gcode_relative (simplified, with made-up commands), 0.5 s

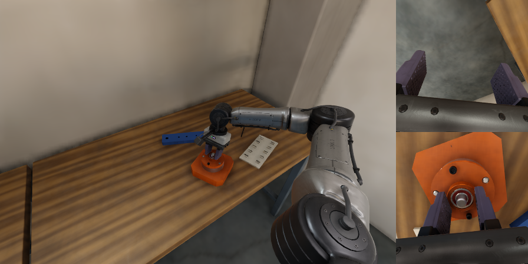R 259 -609 959, 8 19 -98, 93 -37 0, 36. L 517 82 1158, 0 0 -100, 0 -100 0, 94. Base. Head -75 40. Camera 182 -82 1518, 20 -74 -65, -97 -26 0

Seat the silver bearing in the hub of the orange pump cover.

T1 G91 G1 X-0.8 Y-2.7 Z3.9 A-10.9 B4.4 C-0.4 S19.3
